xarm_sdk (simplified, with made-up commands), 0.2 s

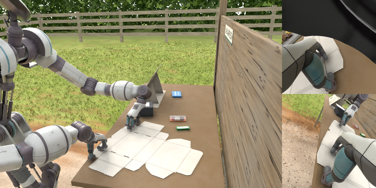R 485 -88 2, 2 6 -100, 42 91 6, 32, tips 25 22 134, 24 93 136, 9 54 93. L 636 226 2, -2 -5 -100, 41 91 -6, 32, tips 24 -21 135, 24 -92 135, 9 -55 93. Base. Camera 864 -1166 758, -11 93 -34, 99 11 -3
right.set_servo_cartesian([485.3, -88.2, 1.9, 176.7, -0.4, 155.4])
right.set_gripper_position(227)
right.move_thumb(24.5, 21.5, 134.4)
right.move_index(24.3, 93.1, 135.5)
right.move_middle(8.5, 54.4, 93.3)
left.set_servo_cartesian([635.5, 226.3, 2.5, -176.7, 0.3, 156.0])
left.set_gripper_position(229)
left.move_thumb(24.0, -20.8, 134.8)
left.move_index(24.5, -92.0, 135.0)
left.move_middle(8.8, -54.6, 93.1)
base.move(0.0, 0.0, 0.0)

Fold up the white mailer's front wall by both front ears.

right.set_servo_cartesian([487.6, -83.1, 11.9, 176.1, -0.4, 155.4])
right.set_gripper_position(123)
right.move_thumb(23.5, 27.4, 132.3)
right.move_index(23.9, 94.4, 136.3)
right.move_middle(8.5, 53.6, 92.8)
left.set_servo_cartesian([633.1, 221.2, 10.5, -175.8, 0.2, 155.7])
left.set_gripper_position(122)
left.move_thumb(25.0, -29.8, 130.8)
left.move_index(24.3, -92.1, 134.7)
left.move_middle(8.3, -54.6, 93.0)
base.move(0.1, 0.1, 0.0)
